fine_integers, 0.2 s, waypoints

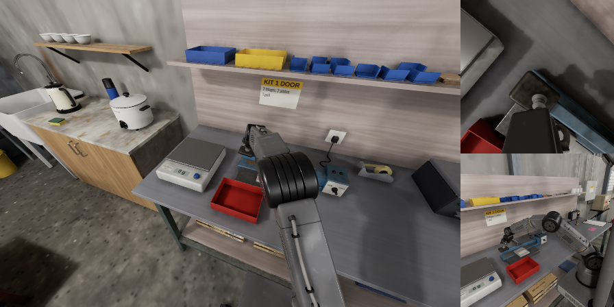R 649 326 109, 45 24 -86, 76 -61 22, 40. Base. Camera 18 181 643, 71 27 -66, 35 -94 0
64854,32605,10943,-26871,-13784,-8264,4000,0,0,0

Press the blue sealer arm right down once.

64748,32885,8243,-26883,-13797,-8236,4000,-3,-6,-1
